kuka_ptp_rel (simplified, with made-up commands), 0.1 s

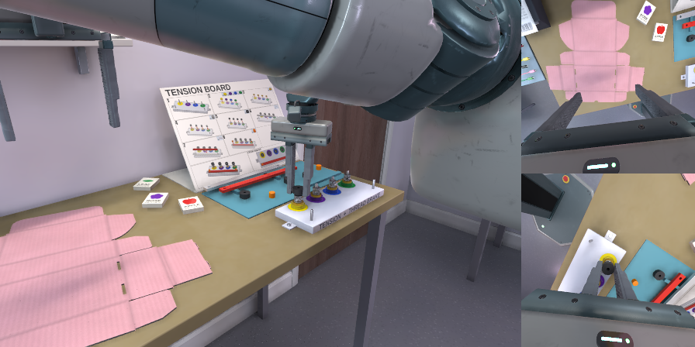R joints 73 14 -82 119 -103 101 165, 435 22 63, 0 0 -100, 88 47 0, 28. L joints 137 74 -122 113 106 -98 36, 471 473 271, 0 0 -100, 0 -100 0, 128. Torso joints 672. Base. Camera -106 539 380, 75 -56 -35, -60 -80 0

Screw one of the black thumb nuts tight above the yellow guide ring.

R: PTP_REL {A1 0.00, A2 0.02, A3 0.00, A4 0.03, A5 -0.06, A6 -0.06, A7 0.12}
R: GRIP(42.9)
